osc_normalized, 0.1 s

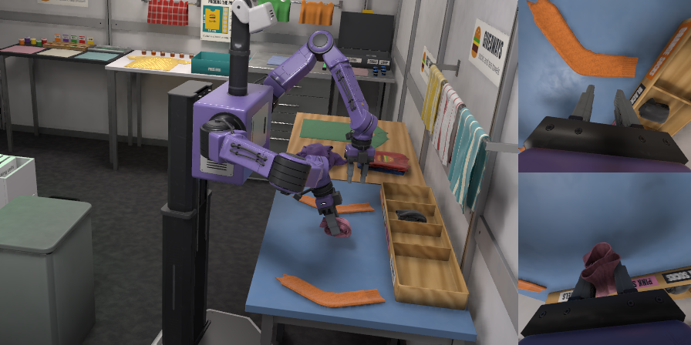R 420 -77 866, 41 2 -91, -4 100 0, 32. L 444 195 932, 0 0 -100, 93 37 0, 38. Base. Camera 574 -1768 1709, -22 90 -37, 96 26 6

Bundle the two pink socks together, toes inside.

[0.023, 0.011, 0.018, 0.000, 0.001, 0.005, 0.31, 0.000, 0.000, 0.000, 0.000, 0.000, 0.000, 0.20, 0.000, 0.000, 0.000]
